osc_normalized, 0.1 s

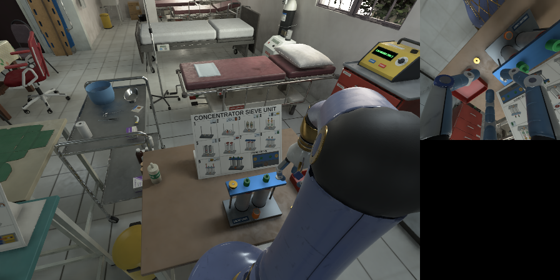R 330 -219 232, 0 0 -100, 95 31 0, 43, tips 0 -29 146, 26 15 146, -25 15 146. Base. Camera 21 132 761, 71 -16 -69, -23 -97 0

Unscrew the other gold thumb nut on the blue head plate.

[0.025, 0.113, 0.021, 0.002, 0.006, -0.319, 0.39, 0.000, 0.000, 0.000, 0.000, 0.000, 0.000, 0.000, 0.000, 0.000, 0.000, 0.000, 0.000]
